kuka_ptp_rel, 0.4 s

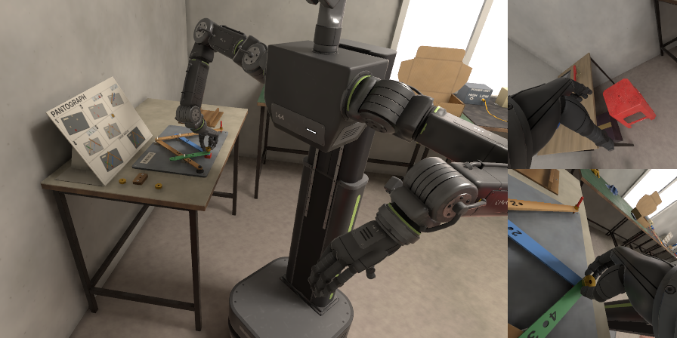R joints 34 102 -95 119 78 -68 -164, 93 -478 51, 0 0 -100, -100 -9 0, 18, tips 13 22 105, 20 52 105, 5 54 105, -8 35 49, -18 34 45. L joints 131 104 -124 124 91 -63 -8, 398 371 278, 0 0 -100, -87 50 0, 81, tips 13 10 103, 18 -89 104, 3 -90 105, -11 -90 102, -24 -88 86. Torso joints 750. Base. Camera 764 539 699, -58 -63 -52, -76 65 6

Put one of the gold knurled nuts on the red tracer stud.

R: PTP_REL {A1 0.52, A2 -0.20, A3 -0.33, A4 -3.23, A5 7.09, A6 1.81, A7 1.87}
R: GRIP(3.0)
